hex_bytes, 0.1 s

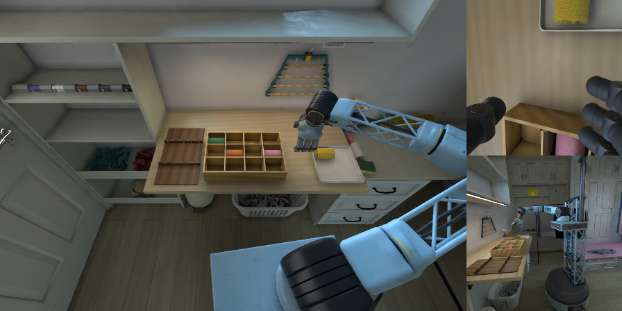R 319 716 681, 8 93 37, -2 37 -93, 81, tips 0 -53 176, 30 51 178, 0 51 178, -30 51 178. Base. Camera 881, 0 78 62, 100 0 0

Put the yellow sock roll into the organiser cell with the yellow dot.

91C7E98357967E7819765800800800800800800800800800800800800800800800
